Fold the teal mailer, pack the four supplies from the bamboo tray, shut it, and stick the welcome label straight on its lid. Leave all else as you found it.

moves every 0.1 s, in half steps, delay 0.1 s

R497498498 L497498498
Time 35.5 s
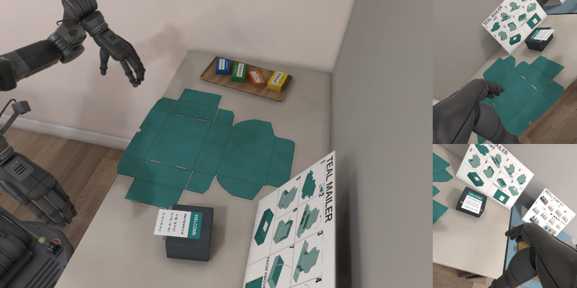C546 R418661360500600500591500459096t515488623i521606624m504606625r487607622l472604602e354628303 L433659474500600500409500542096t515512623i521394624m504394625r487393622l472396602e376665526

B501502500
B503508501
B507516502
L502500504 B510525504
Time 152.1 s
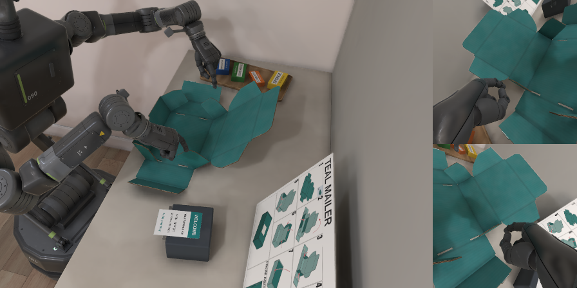C546 R471687420500600500596500527000t533578594i529610621m506540564r490538559l478538555e389672374 L497687518500600500429500570000t532422595i529390621m505460564r490462559l478463554e438672592

hold
hold
hold
hold
R498498499 Lt500508510i499500501m500501506r500501501
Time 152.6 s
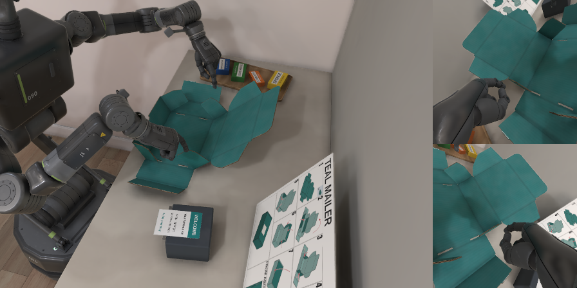C546 R471687420500600500596500527000t533578594i529610621m506540564r490538559l478538555e389676377 L497687518500600500429500570000t532422595i529390621m505460564r490462559l478463554e438672592

Lt496533527i496502502m500499526r500504514l501503506
Lt490562532i494504503m499470555r499490546l501501530
Lt487576520i494504502m499447554r495449561l497476551
Lt486560504m499437534r498433548l492438543
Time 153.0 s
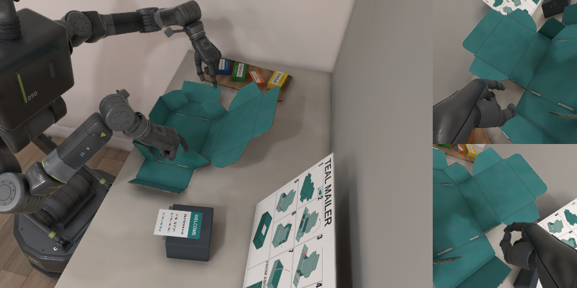C546 R471687420500600500596500527000t533578594i529610621m506540564r490538559l478538555e390676377 L497687518500600500429500570046t525476628i523393624m505438616r489455604l479465584e438672592

Lt490536495r499445519l492437521
Li499500500m500479500r500474500l497455498
Lt498506498r500487498l500482494
Ll501492496
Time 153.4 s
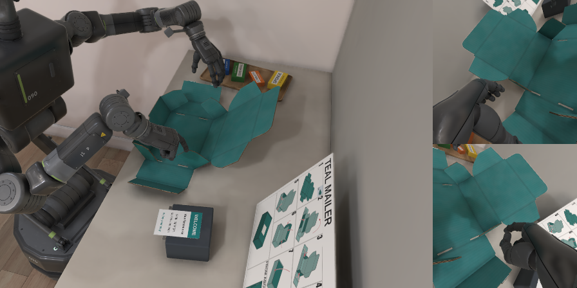C546 R471687420500600500596500527000t533578594i529610621m506540564r490538559l478538555e390676377 L497687518500600500429500570096t515511623i521394624m504395625r488398622l471399604e438672592

Lr500495499
Rt500498503i499500500m500500501
Rt499483517i497499501m500499514r500500505l501499501
Rt493456530i494497502m499513543r499500532l502494513
Rt487430528i493496503m499547558r496530559l499508542
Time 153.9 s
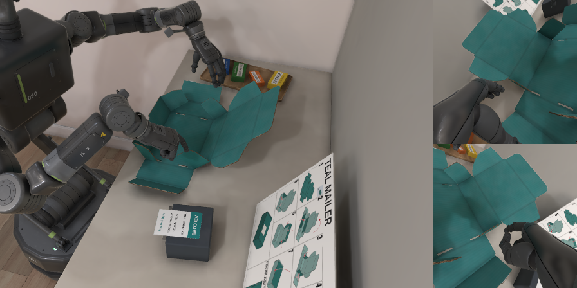C546 R471687420500600500596500527000t533570604i527610622m506538572r490537561l478537556e390676377 L497687518500600500429500570096t515512623i521394624m504394625r488393622l472396602e438672592

Rt486433515m499558546r497558557l495544552
Rt488448500m499549520r498569531l492566535
Rm500526502l496556509
Rm500515499
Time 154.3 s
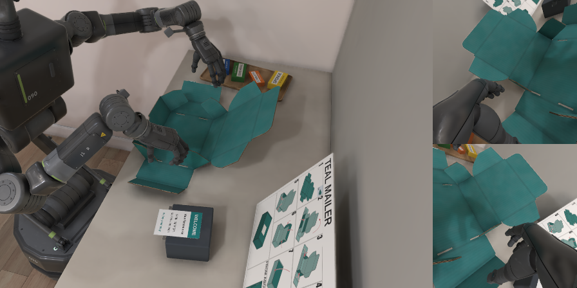C546 R471687420500600500596500527090t517496625i521606624m504595626r487595624l473584610e390676377 L497687518500600500429500570096t515512623i521394624m504394625r488393622l472396602e438672592

Rr500506499l500511495
Rm500505500l499507496
L497496498
R498496496504498498500 L493496489500502500500
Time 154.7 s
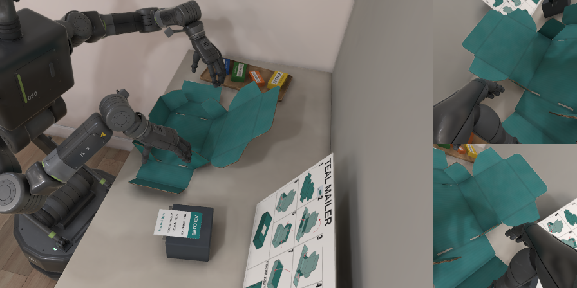C546 R471687420500600500596500527096t516488623i521606624m504607625r488607622l472601604e390676377 L497687518500600500429500570096t515512623i521394624m504394625r488393622l472396602e438672592

R499494495508494498500 L487496476500506500500
R499492490514490497500 L479496457500510500500
R500490488518486497500 L471496439500512500500
R499488483522482494500 L464496420500516500500
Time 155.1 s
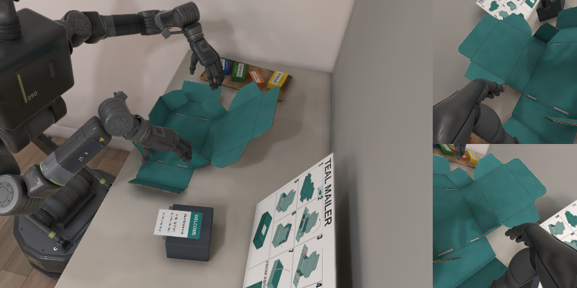C546 R472686419501600508594496533096t516488623i521606624m504607625r488607622l472601604e388677376 L494687511500600500433500574096t515512623i521394624m504394625r488393622l472396602e441674587

R501486479527480493500 L458496407500518500500
R502484478530478492500 L455496401500520500500
R502484478531478491500 L454498402500520500500
R501486479531478491500 L457508412498520499500
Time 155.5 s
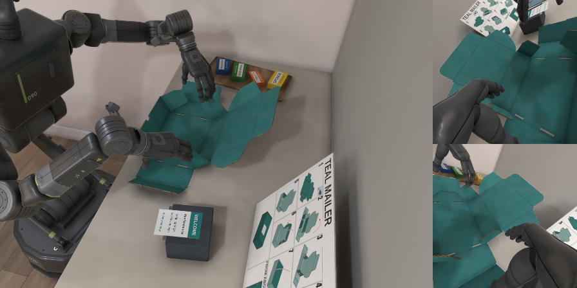C546 R472683415503596527588485544096t516488623i521606624m504607625r487607622l472601604e385680375 L486686493500600500443500582096t515512623i521394624m504394625r488393622l472396602e449680574

R501490479530478492500 L464524425498516499500
R499498478530480492500 L473546444500512500500
R496512472530484492500 L482564464500508500500
R490532466533490492500 L490578482
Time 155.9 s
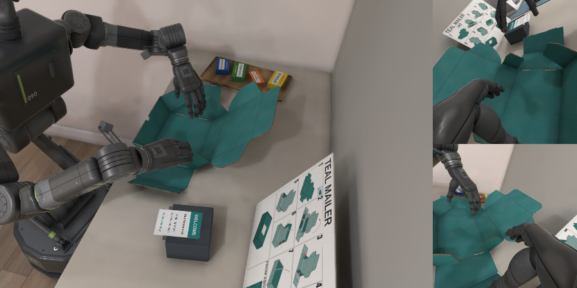C546 R473683412504589546581470551096t516488623i521606624m504607625r487607622l472601604e384684376 L480694481500600500450500587096t515512623i521394624m504394625r488393622l472396602e451685567

R486546461534494494500 L492578493
R483554462531498495500 L497566498
R486552466525500497500 L498548499
R487542476518502497500 L500526500
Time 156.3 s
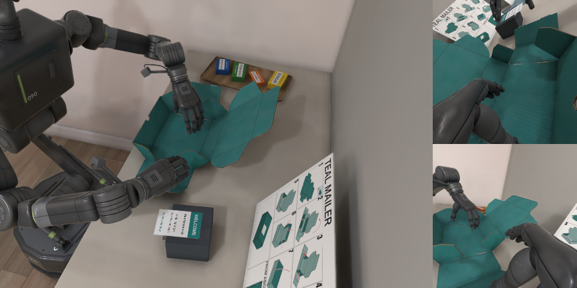C546 R470692405506577564578457545096t516488623i521606624m504607625r487607622l472601604e380693377 L480708480500600500451500587096t515512623i521394624m504394625r488393622l472396602e447690570

R490528485513502498500 L499510502
R493512491
L497498501
hold
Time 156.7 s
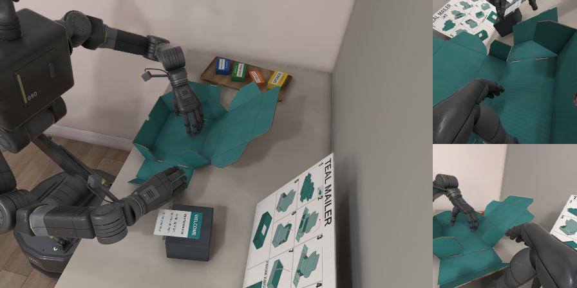C546 R469696403507573568578454542096t516488623i521606624m504607625r487607622l472601604e378696378 L480709480500600500451500587096t515512623i521394624m504394625r488393622l472396602e446691570

R499498502
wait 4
R497498501
hold
hold
R497498501
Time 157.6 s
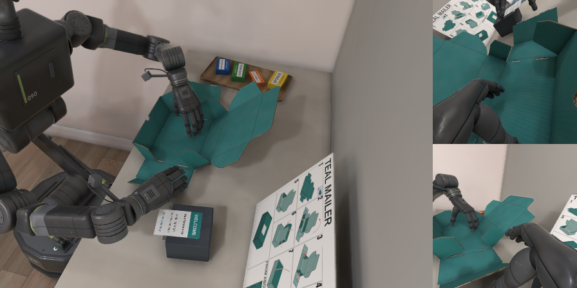C546 R469696404507573568578454542096t516488623i521606624m504607625r487607622l472601604e378696378 L480709480500600500451500587096t515512623i521394624m504394625r488393622l472396602e446691570

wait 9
R500506504 L498504499
R500518507 L498508499
R501536514 L497518501
R502546520 L499522502
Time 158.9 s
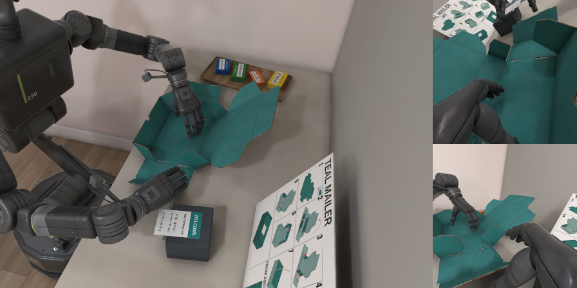C546 R470700405507573568578454542096t516488623i521606624m504607625r487607622l472601604e378697379 L480711480500600500451500587096t515512623i521394624m504394625r488393622l472396602e446692570

R507544532 L499526502
R509534543 L500522500
R511518548498500499500 L497516501
R511506548 L497516501
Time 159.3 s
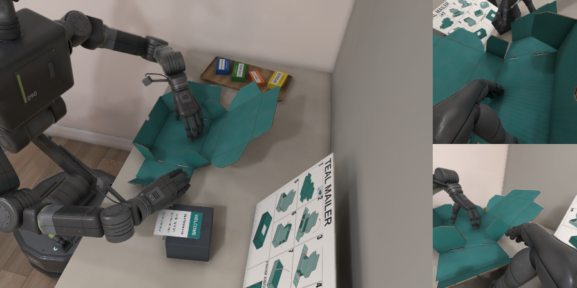C546 R471707412507573568578454542096t516488623i521606624m504607625r487607622l472601604e378701383 L480714480501600498451502587096t515512623i521394624m504395624r488393622l472396602e444693572

R511492544 Lm499498501
R510482538
R508472533
R506462529t499499500
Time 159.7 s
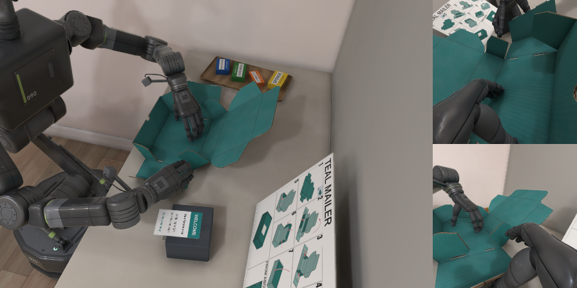C546 R473704420507574567578454542096t515488623i521606624m504607625r487607622l472601604e380702385 L480714480502600498451503587096t515513623i521394624m504395625r488393622l472396602e444693572

R506456525 Lm500497501
R505450526
R508446530500504500500 Lm500496501
R510444538498506499500t502503501e512484496 Lt501499500
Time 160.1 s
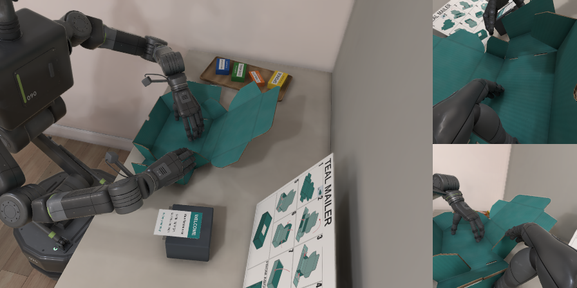C546 R475696425507574567579454542096t513485622i521606624m504607625r487607622l472601604e382700386 L480714480502600498451503587096t515513623i521394624m504395625r488393622l472396602e444693572

R512446547495514497500
R514452550493520496500t503504502 Lm499495501
R515460556490526497500t503505502
R518470560490528497500t503505502 Lt501498500
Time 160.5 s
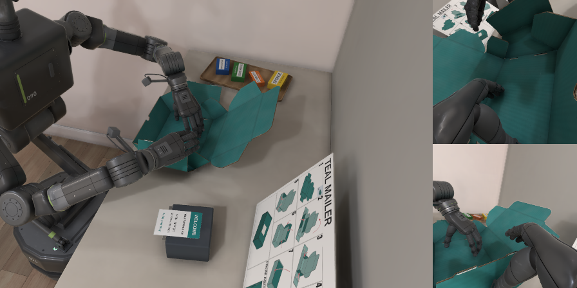C546 R478687434516577562582455535096t514486622i521606624m504607625r487607622l472601604e384698385 L480714480502600497451503587096t515512622i521394624m504395626r488393622l472396602e444693572

R518480564490528497500t503504502 Lt501498500
R518490564491526495500 Lt501496500m499495500
R515500560493524496500t502503501 Lt501496501m499494500
R514508555495520497500
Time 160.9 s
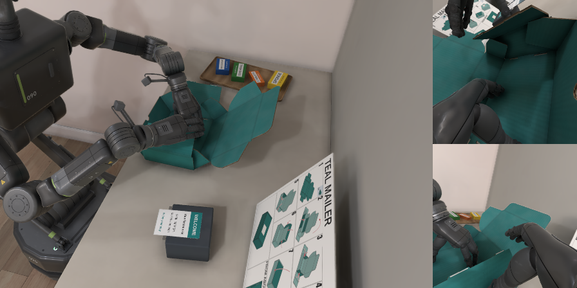C546 R482684446528580553586454523096t516489623i521606624m504607625r487607622l472601604e386698388 L480714480502600498451503587096t515511622i521394624m504394626r488393622l472396602e444693572

R513516548497514498500e512506519
R512522542498508499500e509498508
R510526534t501501500e506500506
R509526528e503508514
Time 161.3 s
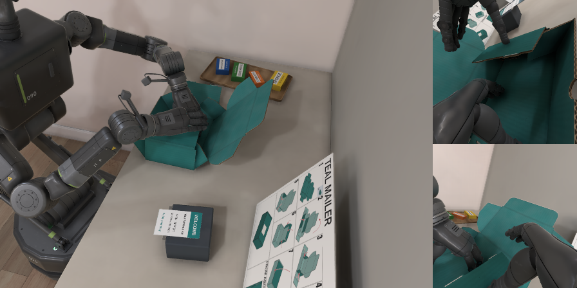C546 R484688455532581550587454518096t516489623i521606624m504607625r487607622l472601604e389698391 L480714480502600498451503587096t515510623i521394624m504394626r488393622l472396602e444693572

R507522520
R504516512t500500501
R502508501
R500494488t499499500
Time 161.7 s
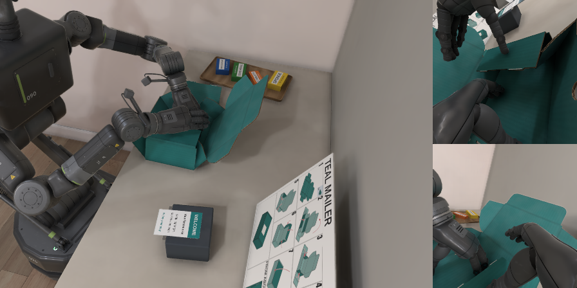C546 R484689458532581550587455518096t517491624i521606624m504607625r487607622l472602604e390699393 L480714480502600498451503587096t515510623i521394624m504394626r488393622l472396602e444693572

R494470466t498498499
R489450444t498497499 Lm499495499
R481450419t498497499
R475462401
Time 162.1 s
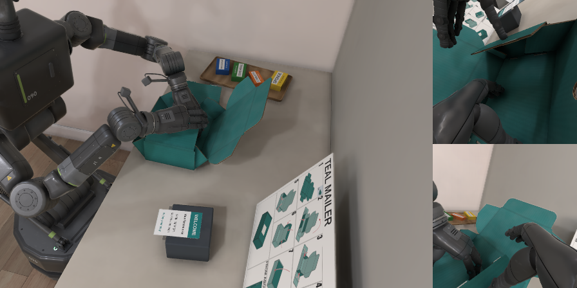C546 R483682449532581550587454518096t515488623i521606624m504607625r487607622l472602604e388695387 L480714480502600498451502587096t516510623i521394624m504392625r488393622l472396602e444693572

R472480388 Lt500497501
R471492389
R477500409t501501500
R483500434 Lm499497500
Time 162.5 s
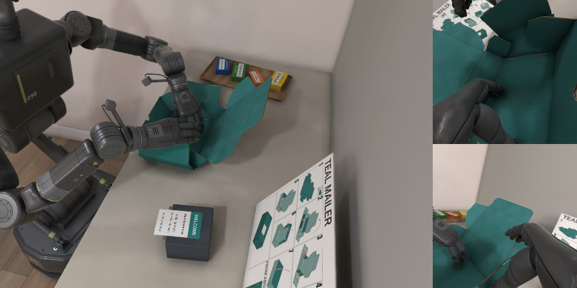C546 R477679429533580550587454518096t515487623i521606624m504607625r487607622l472602604e379694377 L480714480502600498451502587096t516511623i521394624m504392625r488393622l472396602e444693572

R493498465 Lt500497500
Lm500498501
R501500498
Lt500497501
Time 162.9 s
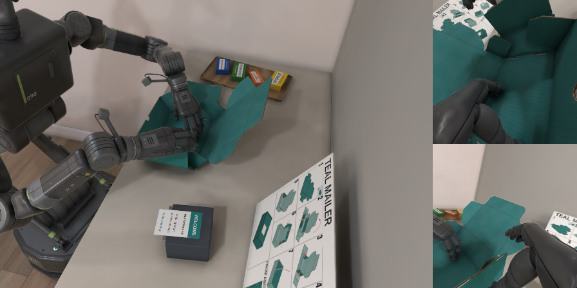C546 R476679424532580550587454518096t515488623i521606624m504607625r487607622l472602604e377693375 L480714480502600498451502587096t516510622i521394624m504392625r488393622l472396602e444693572

Lt500497501m500499501
hold
Lm500499501
R501500498
R501502498
hold
Lm500499501
hold
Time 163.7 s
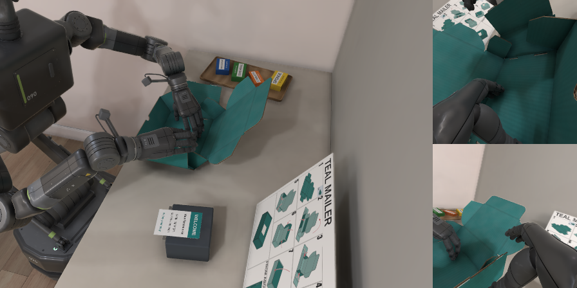C546 R476680424532580550587454518096t515488623i521606624m504607625r487607622l472603603e377694375 L480714480502600498451503587096t516510623i521394624m504393626r488393622l472396602e444693572

Rl500502499 Lm500500501
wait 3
L497510501
L497500501m500501500
L497482501m500501500
L498460499
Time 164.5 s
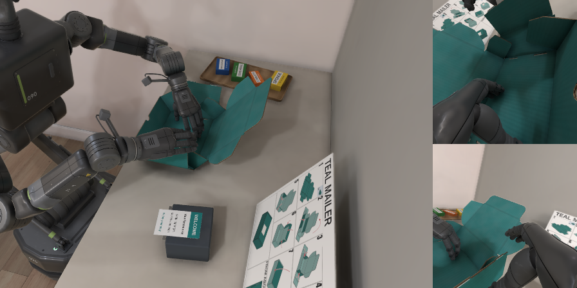C546 R477680424532580550587454518096t515488623i521606624m504607625r487607622l472604602e377694375 L480714480501600499451501587096t516508623i521394624m504393625r488393622l472396602e445693571

L498428499t499503500
R496494500 L497408501t499504500
R497486501 L500398507499500502500t500504500
R498476503 L508400519495500504500
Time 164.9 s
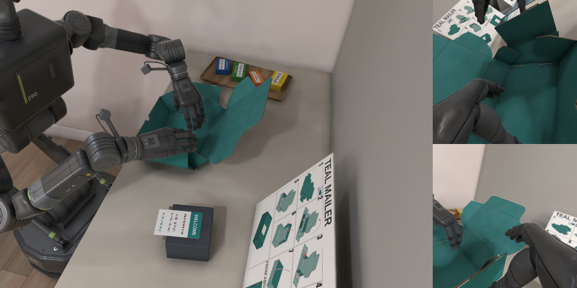C546 R477679424532580550587454518096t515488623i521606624m504607625r487607622l472604602e377693375 L480698480500600499451501587096t515512623i521394624m504393626r488393622l472396602e450687568

R500460512497500501500 L521412538487500506500t500501500
R500450523492498502500 L532428559480498509500
R500448542485494505500 L544448582473498514500
R502458559480492509500 L554466597467496515500
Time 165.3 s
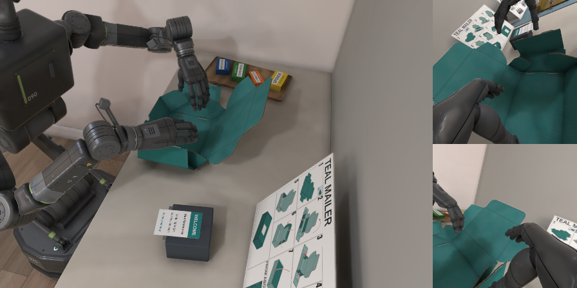C546 R477671428530583547587456521096t515488623i521606624m504607625r487607622l472604602e383687376 L486684490494599488450508586096t515513623i521394624m504393626r488393622l472396602e448681575

R501478575474490512500 L559482608464496518500
R501498584467488515500 L558492609462496517500
R498518585465486516500 L554504609464498518500
R497532580465486516500 L547514608465498516500
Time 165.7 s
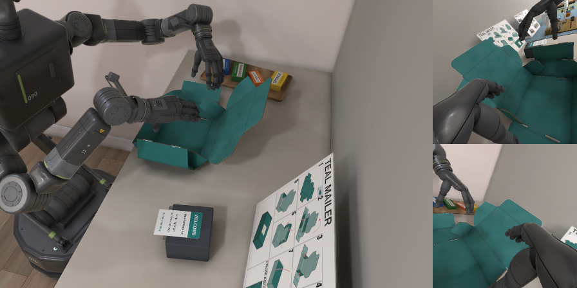C546 R477670443518593531589471536096t515488623i521606624m504607625r487607622l472604602e394677382 L497682510483592464446522581096t515513623i521394624m504393626r488393622l472396602e439681587

R494546573466484517500 L542532602466498517500
R490556567466486517500 L532548594467496515500
R491568558469486516500 L519560577470498515500
R492578549474490512500 L511560560474498512500
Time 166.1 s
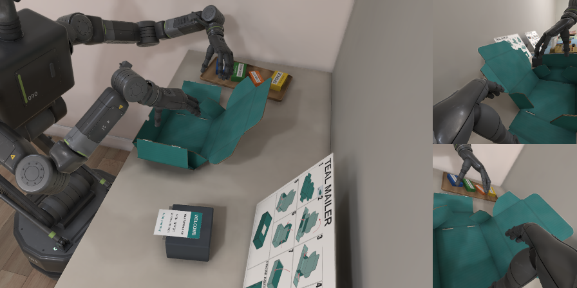C546 R476681456505599510587491548096t515488623i521606624m504607625r487607622l472604602e402672391 L504689528475579444442534574096t515512623i521394624m504393626r488393622l472396602e433687589

R494592534480492509500e511518528 L504550540482500510500
R494600522487494506500e499532518 L500536523490498505500
R495596509 L497518510496500502500
R495586504
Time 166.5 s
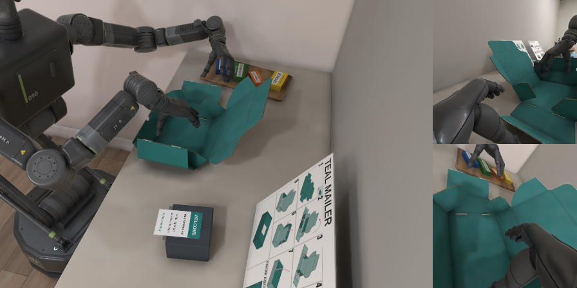C546 R475700461500600500585500553096t515488623i521606624m504607625r487607622l472604602e403678395 L505697534472572436439538570096t515512623i521394624m504393626r488393622l472396602e431692587

R497564501
R498544499 L498496499500500500500
R498520499
hold
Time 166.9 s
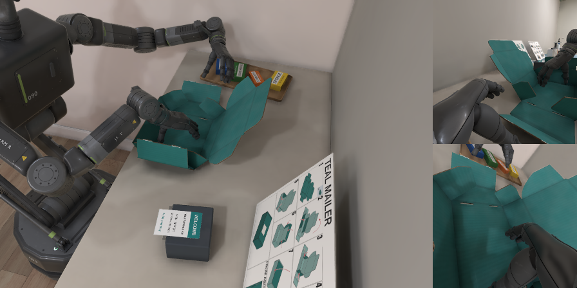C546 R475710461500600500585500553096t515488623i521606624m504607625r487607622l472604602e401683395 L505697534471571436439538570096t515512623i521394624m504393626r488393622l472396602e431692587

L497498498
hold
hold
hold
hold
R497496498
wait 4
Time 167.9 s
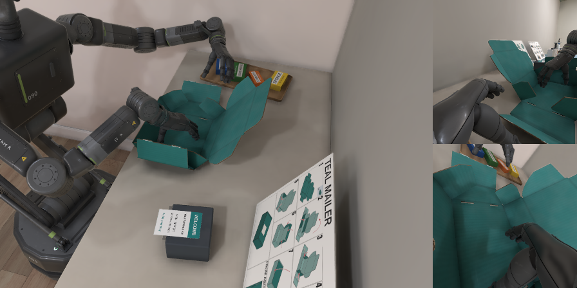C546 R475710461500600500585500553096t515488623i521606624m504607625r487607622l472604602e400683395 L505697534471571436439538570096t515512623i521394624m504393626r488393622l472396602e431692587

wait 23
R496502500 L496506495
R496506500 L495516492
R497516498 L492534486
R498520499 L491542480
R498524499 L490544471
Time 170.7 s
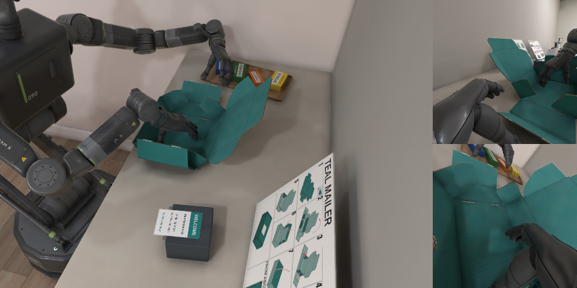C546 R475712461500600500585500553096t515488623i521606624m504607625r487607622l472604602e400685395 L504702532471571436439538570096t515512623i521394624m504393626r488393622l472396602e430695586

R498520499 L488534462
R497516498 L486520454
R497516498 L485508451
L488496453
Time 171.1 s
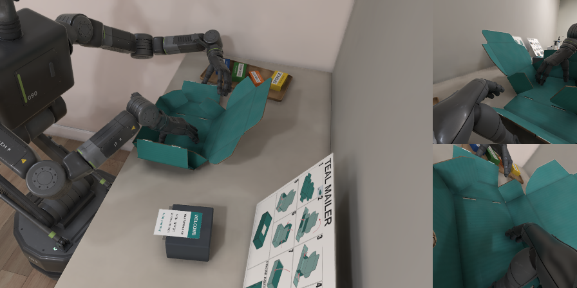C546 R475714461502600501585498553096t515488623i521606624m504607625r487607622l472604602e399687395 L502708525471571436439538570096t515512623i521394624m504393626r488393622l472396602e428699584

L491486460
L493476465
L492468470
L492460474
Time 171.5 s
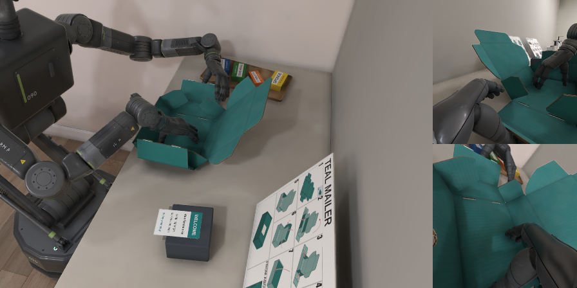C546 R475715461502600501585498553096t515487622i521606624m504606624r487607622l472604602e399687395 L500706517471571436439538570096t515513623i521394624m504393626r488393622l472396602e429700583

R497512498497500505500m499501502 L492454474
L491448472501498498500
L490446466501496498500
Rt500501500 L489446461503494495500t502498501
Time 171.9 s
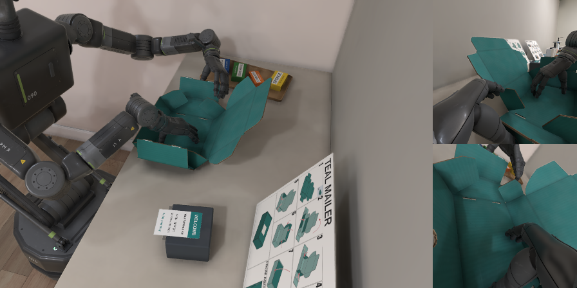C546 R475714461502600501585497553096t515487622i521606624m504606625r487607622l472604602e399687395 L499697512472572436439538570096t513514622i521394624m504393626r488393622l472396602e430697584

Rt500502500 L488448453502490492500t503498501
L485452447505486487500t504497501
Rt500504501 L483460443507482485500
Rt500504501 L482470440508480484500t503497501
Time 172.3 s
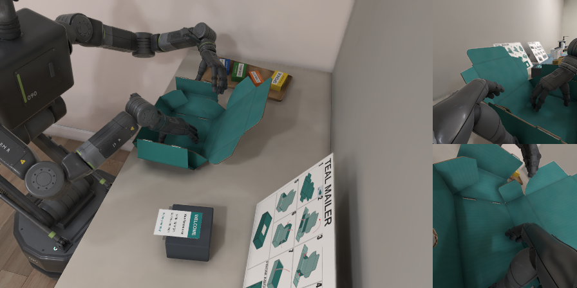C546 R475714461503600501585497553096t515489622i521606624m504606626r487607622l472604602e399687395 L497688504481575437437540567096t515513623i521394624m504393626r488393622l472396602e431695585

L481478438507480485500
L481488438507482485500t502497501
Rm499501500 L482496440504484486500
L485504444503488488500
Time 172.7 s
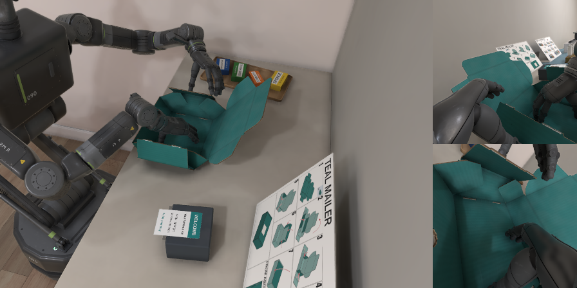C546 R475714461503600501585497553096t515490623i521606624m504606626r487607622l472604602e399687395 L494685492497580439433544561096t515512623i521394624m504393626r488393622l472396602e432694585

L485512447502490492500
L488516453
L489522461501496498500
Rm500501501 L492524467t501498501
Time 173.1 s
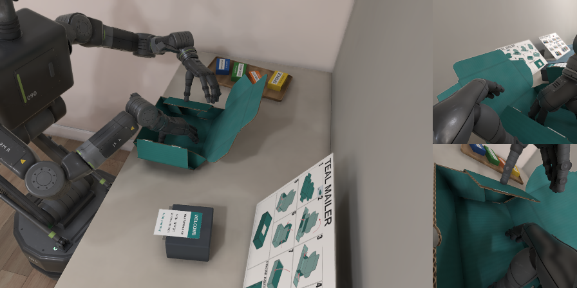C546 R475714461502600501585498553096t515490623i521606624m504606625r487607622l472604602e399687395 L491687483504580441432546558096t516512623i521394624m504393626r488393622l472396602e433697581

L493524473t500498501
Rt501502500 L495520481t500499500
L498516487
L501504498t499500500
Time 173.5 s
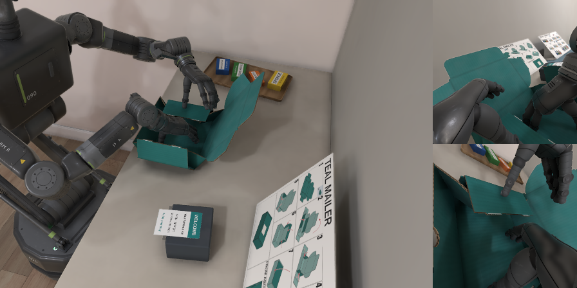C546 R475714461502600501585498553096t515491623i521606624m504607625r487607622l472604602e399687395 L490689479505581441432546557096t517510624i521394624m504393626r488393622l472396602e434698579

L505488510499500497500
L510466534t497502499
L514450555t497502499
L520452580t497501499
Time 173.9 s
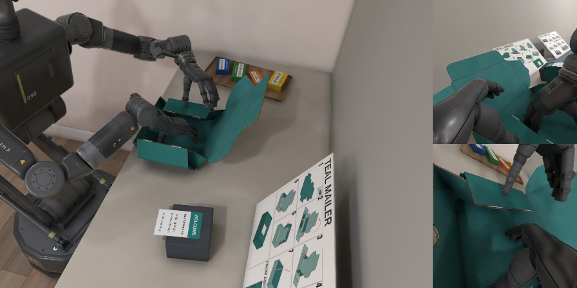C546 R475714461502600501585498553096t516491622i521606624m504607625r487607622l472604602e399687395 L491685482505581441432546558096t516511623i521394624m504393626r488393622l472396602e434695582

L524466596t498501499
L527482607e460478548
L526494604t501500500
L520500584
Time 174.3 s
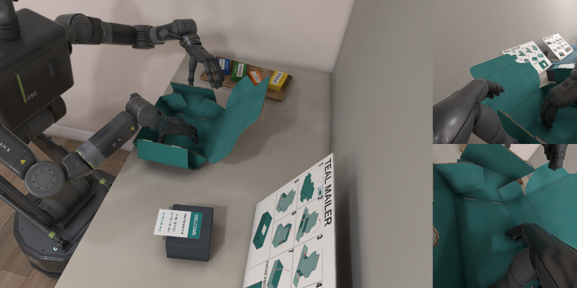C546 R475714461502600501585498553096t516491622i521606624m504606625r487607622l472604602e399687395 L496679501505580441432547557096t514512622i521394624m504393626r488393622l472396602e427690592

L514500558t501500501
L508500530
hold
hold
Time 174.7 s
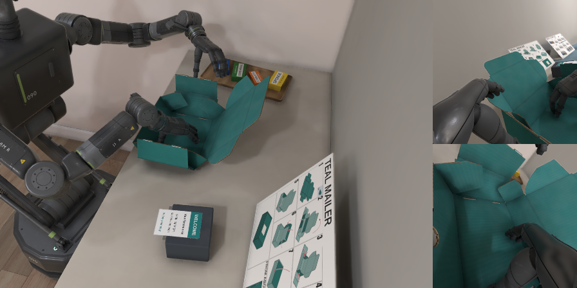C546 R475714461502600501585498553096t516491622i521606624m504606625r487607622l472604602e399687395 L499679512505580441433547557096t515513623i521394624m504393626r488393622l472396602e425690593

L499498497
hold
hold
hold
Rm499501501 L501500498
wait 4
R499508497t500512503i500492501m500496500r500495500l500497502 L504502500500502504500
R499498497t499517502i500486501m500490500r500490500l500493504 L511504504499504509500
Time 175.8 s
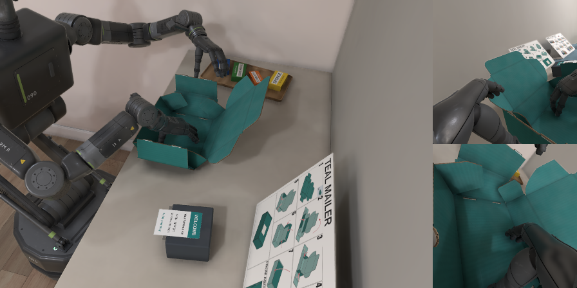C546 R475714461502600501585497553096t516491623i521606624m504606625r487607622l472604602e399686395 L499680512505580441432546557096t515512623i521394624m504393626r488393622l472396602e425690593

R498480499t499518502i500485501m500488500r500488500l500491505 L521510512501508517500
R498458499i500488500m500488500r500489500l501491504 L527512521503512523500
R497428498t500509500i500488500m500488500r500488500l501490504 L533516527503518530500
R496408500t500507500i500488500m500488500r500488500l500491502 L537520532501520533500
